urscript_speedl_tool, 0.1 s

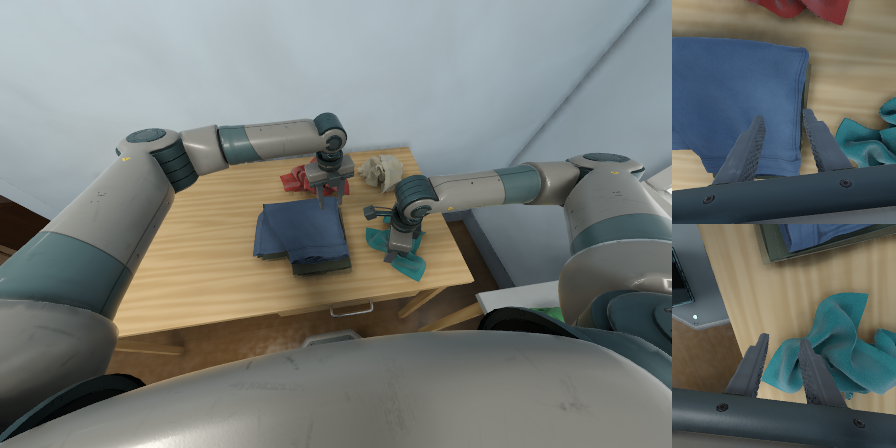R 159 612 290, 0 100 0, 22 0 97, 39. L -18 584 455, 0 100 0, 94 0 34, 50. Base. Head -9 57. Camera 1523, 0 84 54, 100 0 0

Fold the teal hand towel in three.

speedl(in_tool([-0.085, -0.002, 0.009, -0.01, -0.01, 0.16]), a=5) # right
rq_move(177) # right
speedl(in_tool([-0.052, 0.107, 0.028, 0.01, 0.04, 0.19]), a=5) # left
rq_move(156) # left
set_base([0.000, 0.000, 0.00])
set_head([0.00, 0.00])
